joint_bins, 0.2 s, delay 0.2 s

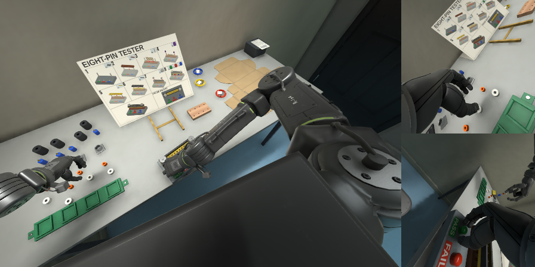R joints 71 35 -121 126 17 -38 26, 319 -3 846, 30 1 -95, -5 100 0, 26, tips 12 20 105, 20 59 106, 6 59 106, -8 34 53, -18 33 48. L joints 78 85 -106 130 38 -43 56, 414 296 936, 0 0 -100, -98 20 0, 28, tips 13 -19 104, 20 -60 105, 5 -60 106, -8 -34 55, -18 -33 50. Torso joints 782. Base. Camera 115 -26 1437, 47 -21 -86, -40 -92 0

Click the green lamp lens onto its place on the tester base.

134 130 128 134 135 127 128 91 128 128 128 128 128 128 128 128 128 128 127 129 128 128 128 128 128 128 128 128 128 128 89 128 128 128 128 128 128 128 128 128 128 128 128 128 128 128 128 128 128 128
